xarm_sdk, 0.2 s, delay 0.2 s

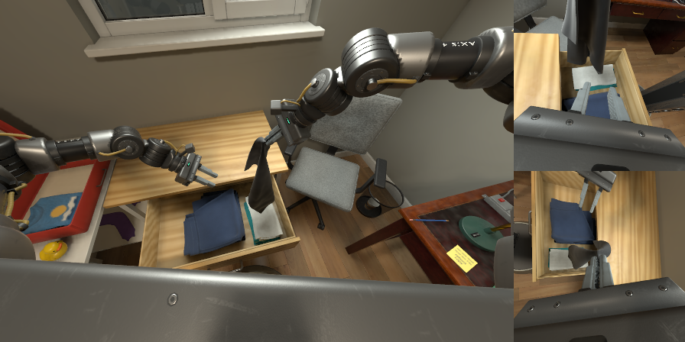R 506 -16 521, 16 54 -82, 81 41 43, 4. L 464 188 344, -3 -75 -66, -100 4 0, 32. Base. Head 3 54. Camera 123 4 890, 58 3 -81, 5 -100 0
right.set_servo_cartesian([505.5, -15.6, 520.6, 152.7, -21.9, 128.0])
right.set_gripper_position(30)
left.set_servo_cartesian([464.4, 188.5, 343.8, -180.0, -48.9, -92.6])
left.set_gripper_position(248)
base.move(0.0, 0.0, 0.0)
head.move(3.0, 54.3)

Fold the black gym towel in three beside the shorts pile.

right.set_servo_cartesian([505.5, -15.7, 520.8, 152.7, -22.0, 127.8])
right.set_gripper_position(0)
left.set_servo_cartesian([464.4, 188.4, 343.8, -180.0, -48.9, -92.6])
base.move(-0.2, 0.0, 0.0)
head.move(2.8, 54.4)
